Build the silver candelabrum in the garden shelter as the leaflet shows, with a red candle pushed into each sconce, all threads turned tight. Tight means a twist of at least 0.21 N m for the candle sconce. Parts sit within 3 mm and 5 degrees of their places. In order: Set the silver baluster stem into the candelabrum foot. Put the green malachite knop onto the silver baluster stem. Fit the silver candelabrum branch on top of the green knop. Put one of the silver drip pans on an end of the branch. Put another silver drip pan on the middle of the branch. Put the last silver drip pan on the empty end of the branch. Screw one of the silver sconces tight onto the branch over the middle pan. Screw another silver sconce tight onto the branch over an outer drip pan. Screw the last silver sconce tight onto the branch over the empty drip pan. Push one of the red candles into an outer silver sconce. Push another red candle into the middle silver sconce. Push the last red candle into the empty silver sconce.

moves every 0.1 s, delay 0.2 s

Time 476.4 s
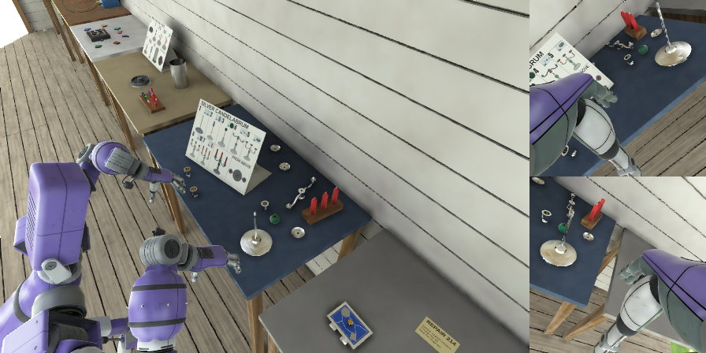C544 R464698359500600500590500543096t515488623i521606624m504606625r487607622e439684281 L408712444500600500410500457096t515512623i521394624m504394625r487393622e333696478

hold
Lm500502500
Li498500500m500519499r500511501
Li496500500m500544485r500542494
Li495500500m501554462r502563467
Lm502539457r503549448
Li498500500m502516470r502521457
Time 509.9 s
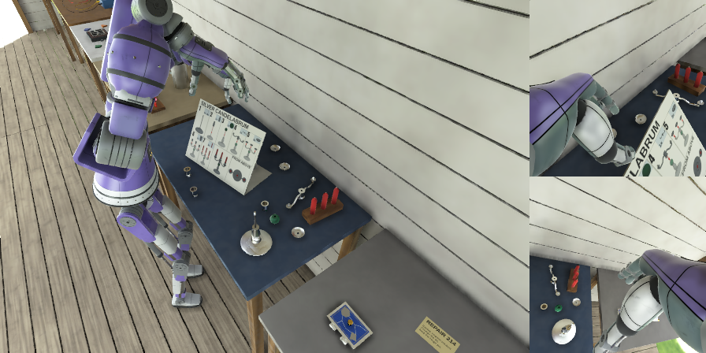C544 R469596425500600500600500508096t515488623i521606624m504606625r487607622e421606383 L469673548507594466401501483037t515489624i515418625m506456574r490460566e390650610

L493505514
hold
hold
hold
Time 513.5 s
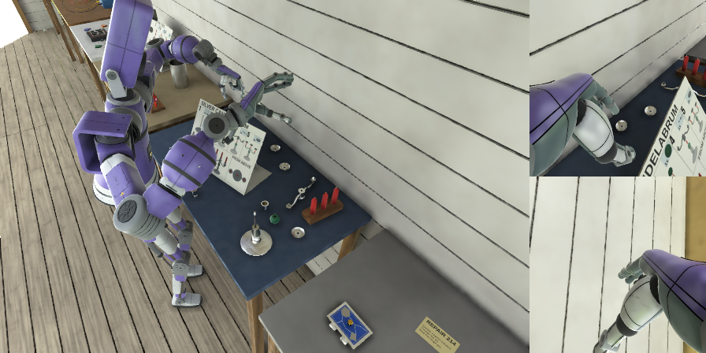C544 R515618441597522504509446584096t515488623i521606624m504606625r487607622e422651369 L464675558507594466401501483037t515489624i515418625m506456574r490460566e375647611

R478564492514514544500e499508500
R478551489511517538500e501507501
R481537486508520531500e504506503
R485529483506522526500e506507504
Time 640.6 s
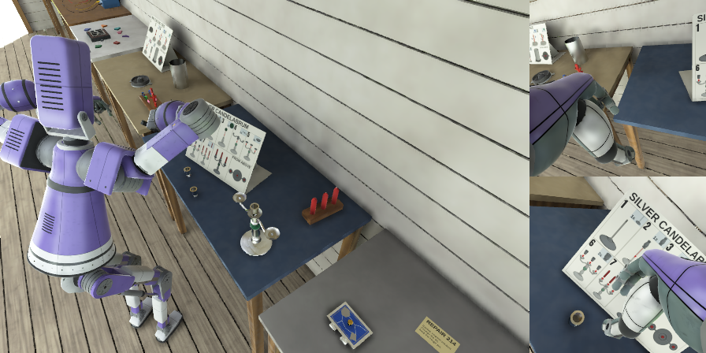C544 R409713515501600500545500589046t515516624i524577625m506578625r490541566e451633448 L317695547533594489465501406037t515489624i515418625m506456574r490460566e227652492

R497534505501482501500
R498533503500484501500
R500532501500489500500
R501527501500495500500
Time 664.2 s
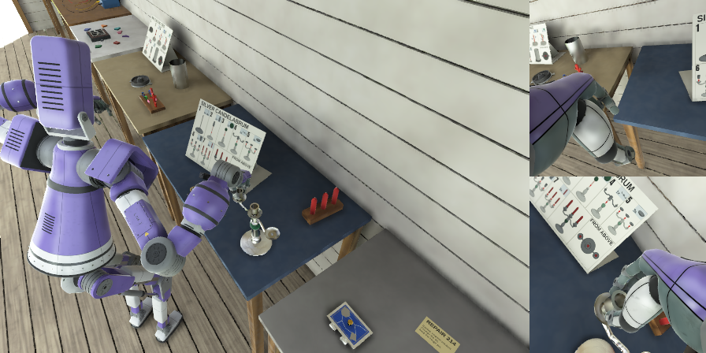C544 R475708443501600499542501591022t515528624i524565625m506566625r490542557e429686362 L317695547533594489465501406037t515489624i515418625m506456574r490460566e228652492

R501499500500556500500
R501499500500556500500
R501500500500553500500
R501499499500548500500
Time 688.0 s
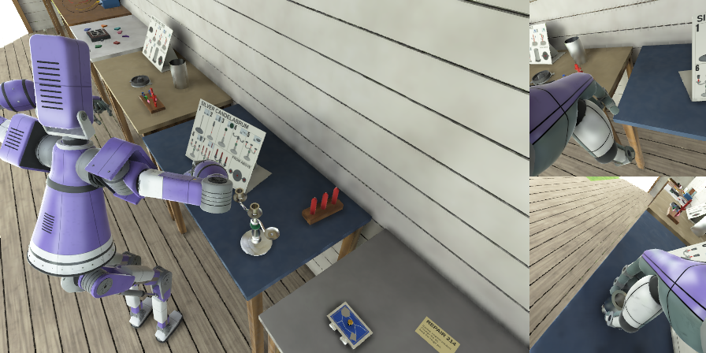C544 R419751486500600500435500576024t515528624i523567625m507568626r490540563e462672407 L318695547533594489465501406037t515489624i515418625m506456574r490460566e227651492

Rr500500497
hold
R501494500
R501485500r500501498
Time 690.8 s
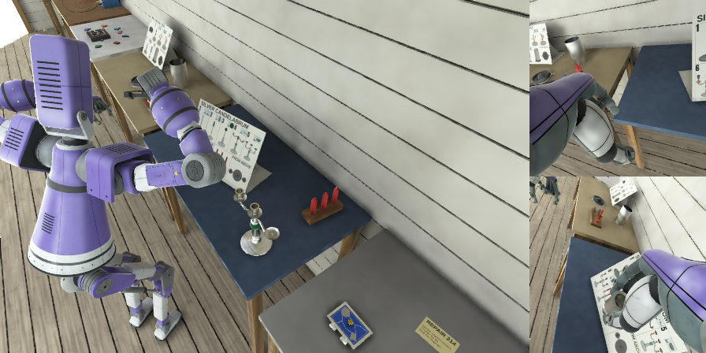C544 R413655479500600500486500599024t514527624i524566625m506567625r490543556e458645406 L317695547533594489465501406037t515489624i515418625m506456574r490460566e227651492

hold
B501499497
B505495487
B510489472
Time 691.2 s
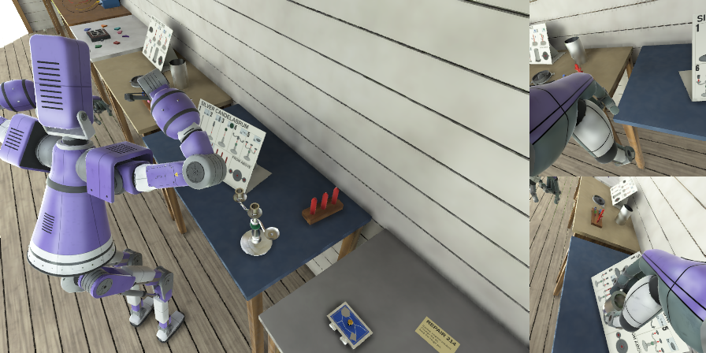C544 R413655479500600500486500599024t514527624i524566625m506567625r490543556e458646406 L318695548533594489465501406037t515489624i515418625m506456574r490460566e227651492

B516483457
B520478445
R503501501 B522475437
B524472430
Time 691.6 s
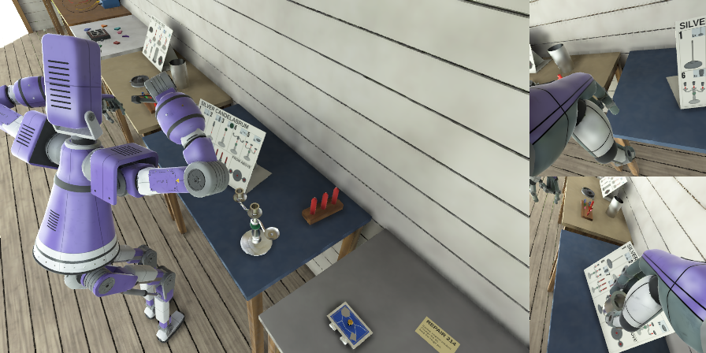C544 R424655474500600500496500600024t514527624i524566625m506567625r490543556e461646398 L336695551532594486456501410037t515489624i515418625m506456574r490460566e238651502

B525471429
B525470427
B524472430
B522475437
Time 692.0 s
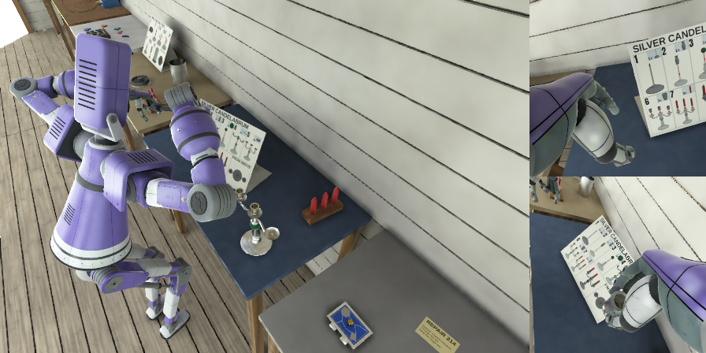C544 R446655458500600500517500599024t514527624i524566625m506567625r490543556e466646377 L376695552528594479439501421037t515489624i515418625m506456574r490460566e269651524

B519479447
B514484459
B509490473
B504495487
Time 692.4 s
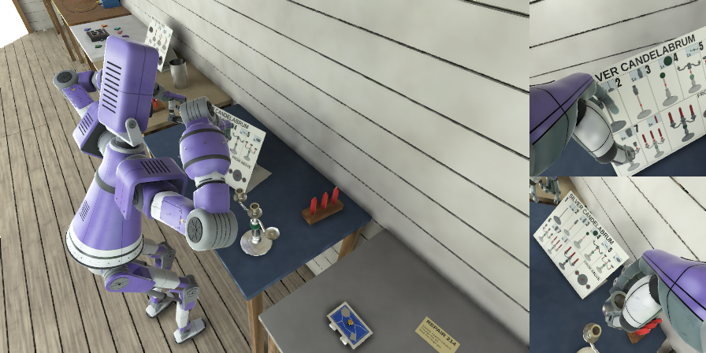C544 R463656441500600500534500594024t514527624i524566625m506567625r490543556e468646357 L411695546523594475425501433037t515489624i515418625m506456574r490460566e302651539

hold
hold
hold
hold
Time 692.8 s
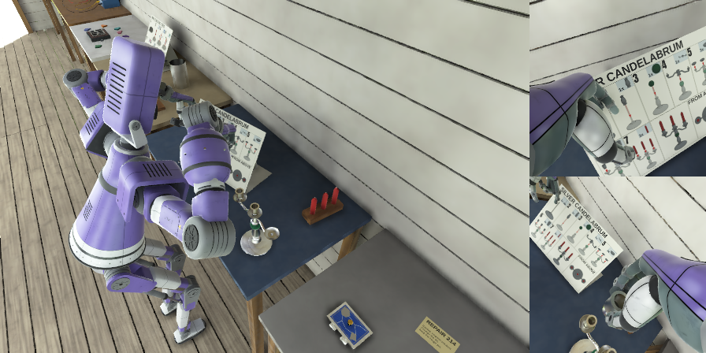C544 R465655437500600500537500593024t514527624i524566625m506567625r490543556e467646351 L417695544523594474423501436037t515489624i515418625m506456574r490460566e311651541

hold
hold
hold
R500485498
R500470495
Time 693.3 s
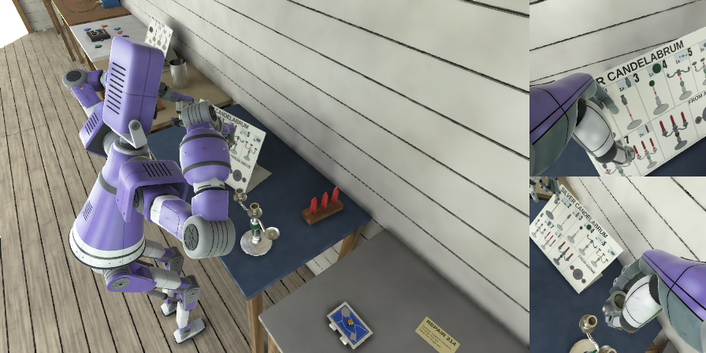C544 R465655437500600500537500593024t514527624i524566625m506567625r490543556e467646352 L416695544523594474423501436037t515489624i515418625m506456574r490460566e311651541

R499459490
R499453484
R499453476500499500500
R500457470t501509498i499497499
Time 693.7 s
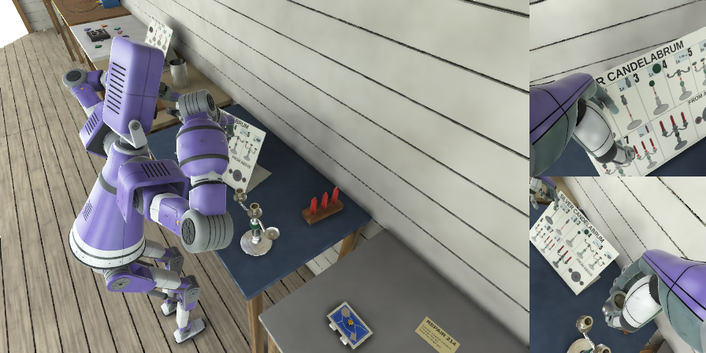C544 R465644435500600500537500593024t514527624i524566625m506567625r490543556e466641353 L417695544523594474423501436037t515489624i515418625m506456574r490460566e311651541

R503461464t501510497i499496498e495492501
R505466460t501511497m500494498
R507476460
R509484461499499500500e492500493
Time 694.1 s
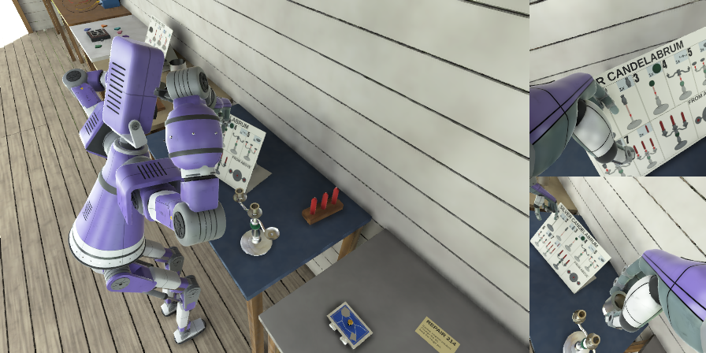C544 R466625423500600501537500593024t514527624i523566625m506567625r490543556e463635354 L416695544523594474423501436037t515489624i515418625m506456574r490460566e311651541

R513493462t501510498e485502486
R520507462e481510479
R525521464e487521479
R528534473t500509498i500497500m501495498e501532484
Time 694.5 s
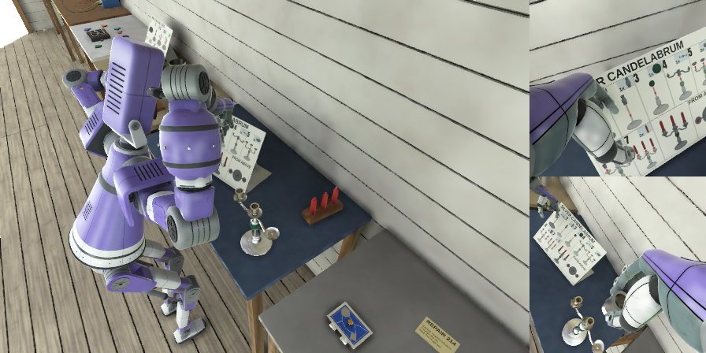C544 R470617406499600500536500593024t515528624i523566624m506567625r490543556e459635351 L417695544523594474423501436037t515489624i515418625m506456574r490460566e311651541

R528541485t500510497i500496499m500494498
R528546494499499499500m500494498
R525548500i499496499
R522548503
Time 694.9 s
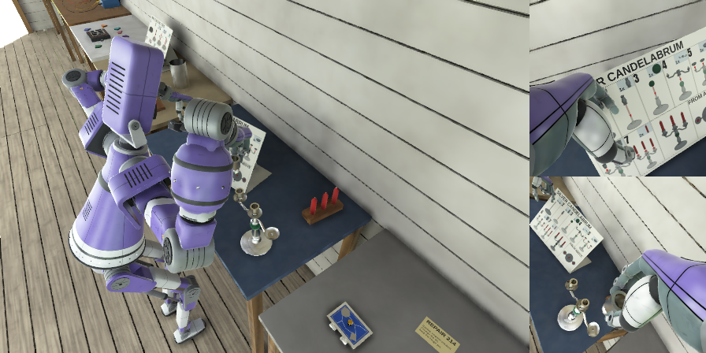C544 R481631394499600500536500593024t515528624i524566625m506567625r490543556e458648343 L416695544523594474423501436037t515489624i515418625m506456574r490460566e311651541

R521549505
R520549506
R519550508500499500500
R517550509
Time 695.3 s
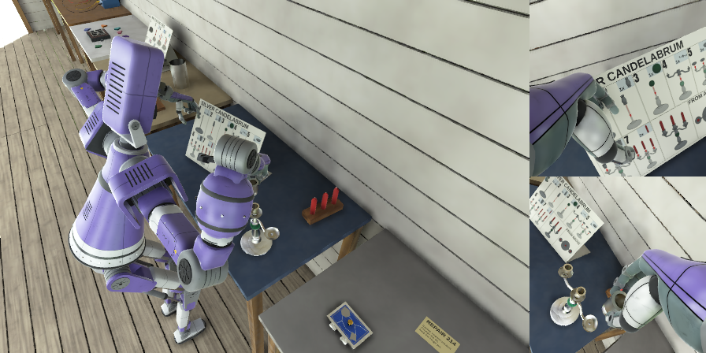C544 R491652395500600500535500594024t515528624i523566625m506567625r490543556e463666343 L416695544523594474423501436037t515489624i515418625m506456574r490460566e311651541

R515550509
R513551509e492537502
R512552508e487535500
R509550506e486534502
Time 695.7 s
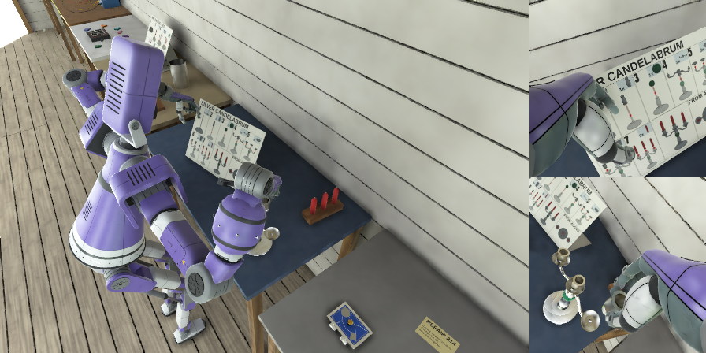C544 R499674399500600500534500594024t515528624i523566625m506567625r490543556e464684345 L417695544523594474423501436037t515489624i515418625m506456574r490460566e311651541

R506546505
R504538504500499500500
R502525502
R500513500t500508498i500497499
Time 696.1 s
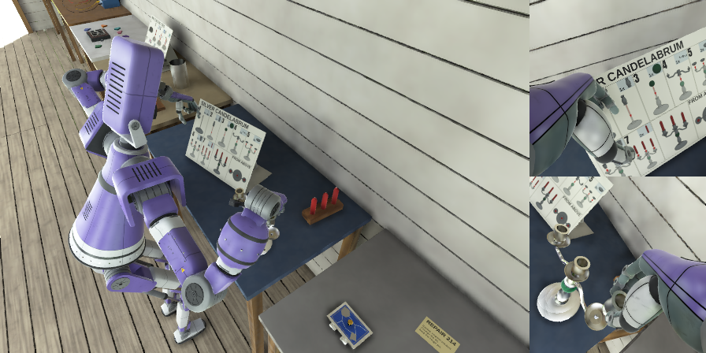C544 R503696402500600500534501594024t515528624i523566625m506567625r490543556e458699346 L416695544523594474423501436037t515489624i515418625m506456574r490460566e311651541

Rt500506499i500498500m500495499
hold
hold
R500500501
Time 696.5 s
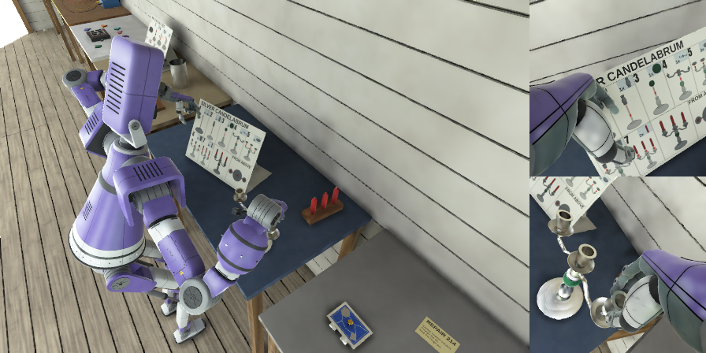C544 R504703402500600500533500594024t514527624i524566625m506567625r490543556e456704346 L416695544523594474423501436037t515489624i515418625m506456574r490460566e311651541

R500502501
R501505501
R501506501
R500506500
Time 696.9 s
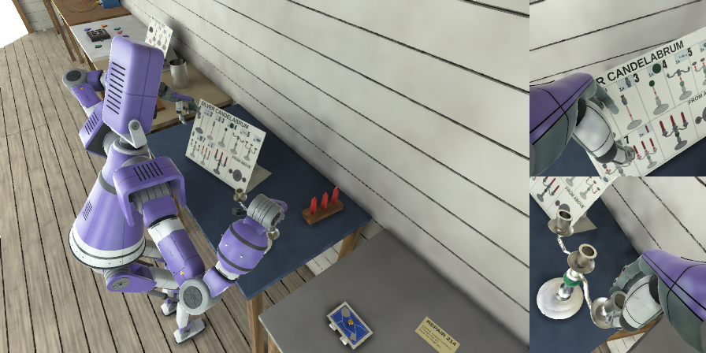C544 R504703402500600500533501594025t514527624i524566625m506567625r490543556e455704346 L416695544523594474423501436037t515489624i515418625m506456574r490460566e311651541

R500505500
R500505500
R500505500
R500505500
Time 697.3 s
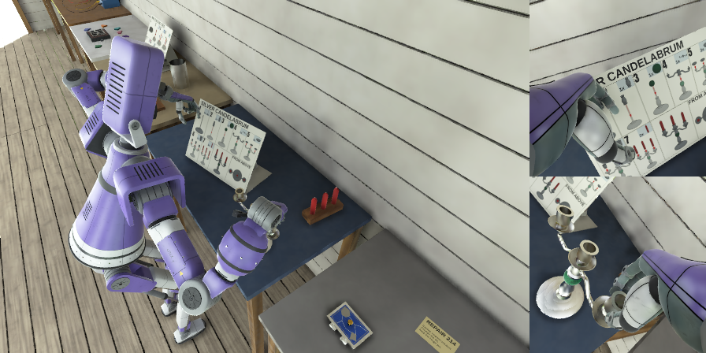C544 R504706402500600500533500594025t514527624i524566625m506567625r490543556e455706347 L416695544523594474423501436037t515489624i515418625m506456574r490460566e311651541

R500505500
R499504500
Rt500509498m500495498
R500502500500500500500t501510498i499497499
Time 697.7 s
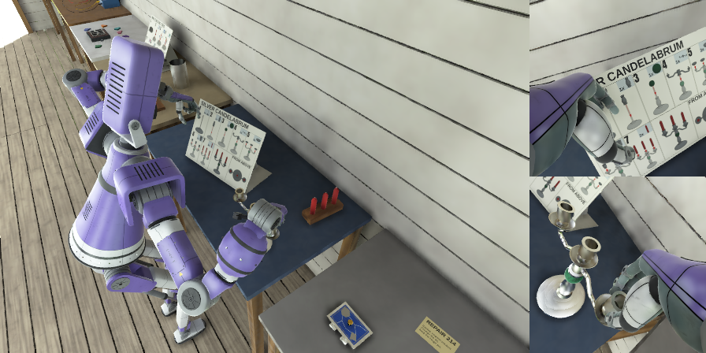C544 R504708402500600500533500594024t514527624i523566625m506566625r490543556e454707347 L416695544523594474423501436037t515489624i515418625m506456574r490460566e311651541

R500500500t501511497
hold
Rm500494498
Rt501510498
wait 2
R500500500500503500500t501515496i500495499m500492497
R500500500500509500500t502519494i499493498m500490496
R500500500500526500500i499493498
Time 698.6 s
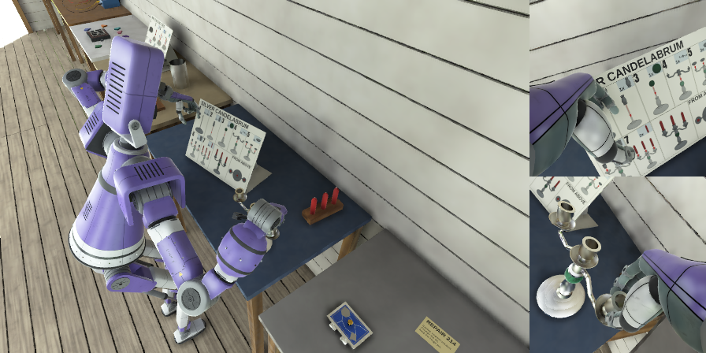C544 R504708402500600500533500594024t514527624i523566625m506567625r490543556e453707347 L417695544523594474423501436037t515489624i515418625m506456574r490460566e311651541

R500500501500543500500t502519495i499492498m499489496
R500500501500551500500t502520494
R501500501500552500500t503523493i499490497m499487495e497489490
R501500501500552500500t503525491i498489496m500486494e505471485
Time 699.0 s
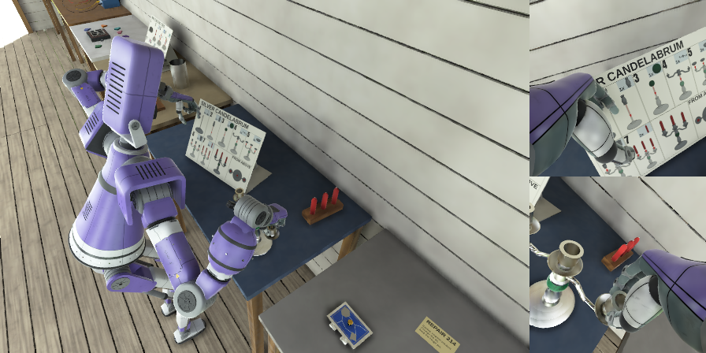C544 R504708403500600499572501569023t514528624i524565625m506566625r490543556e450710347 L416695544523594474423501436037t515489624i515418625m506456574r490460566e311651541

R501500501500553500500t504527490m500485494e516456486
R501500501501551500500i498489497
R501500502501551500500
R501500502501550500500
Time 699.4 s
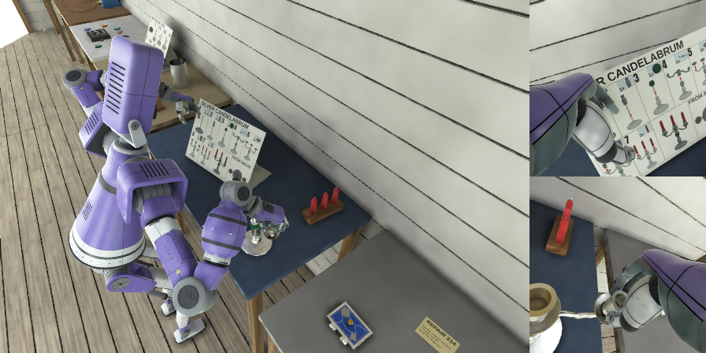C544 R504708403499600499600501498022t514528624i523565624m507566625r490543556e453699342 L416695544523594474423501436037t515489624i515418625m506456574r490460566e311651541

R501500500500551500500
R501500500500552500500
R501500500500552501500e518410546
R501501500500553501500e512424553
